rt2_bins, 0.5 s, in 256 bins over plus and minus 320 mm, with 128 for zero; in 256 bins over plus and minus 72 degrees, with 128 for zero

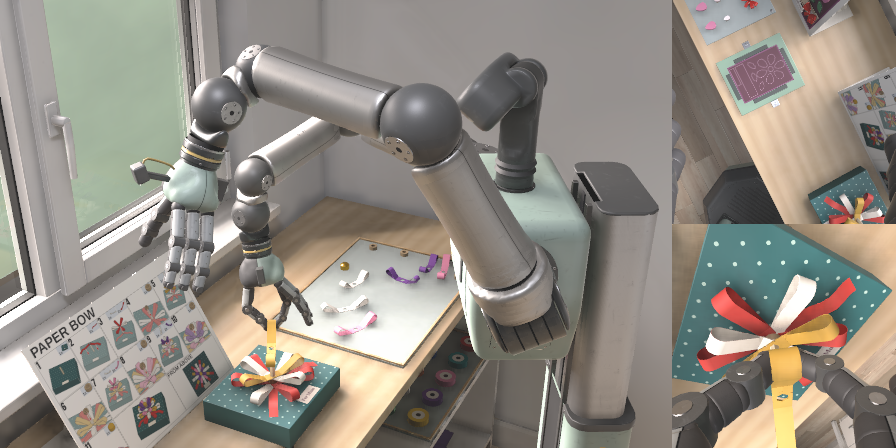R 481 -234 160, -15 22 -96, -99 -10 13, 2, tips 0 -10 144, 23 78 145, 0 9 146, -23 78 145. L 589 197 550, 37 23 -90, 52 -85 0, 126, tips 0 76 145, 23 -74 147, 0 -74 147, -23 -74 147. Base. Camera 339 1317 1167, 0 -89 -45, -100 0 -1

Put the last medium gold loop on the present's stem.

0 129 128 122 132 129 129 255 128 128 128 128 128 128 128 127 127 128 128 128 128 128 128 128 128 128 0 128 128 128 128 128 128 128 128 128 128 128 128 128 128 128
